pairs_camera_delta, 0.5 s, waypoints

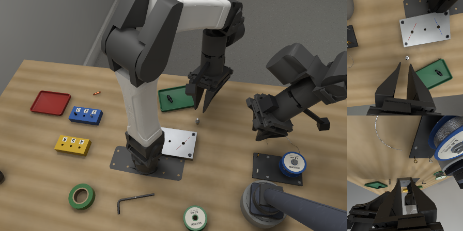R 210 44 642, -55 50 67, 12 84 -53, 26. L 71 -23 697, 0 75 66, -83 -37 42, 22. Camera 662, -8 -52 -85

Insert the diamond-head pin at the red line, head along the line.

R: position x=+1 y=-1 z=+1 rotation rx=+0.1 ry=-0.3 rz=-0.1 | L: position x=+2 y=+9 z=+4 rotation rx=-0.5 ry=-0.5 rz=+0.6
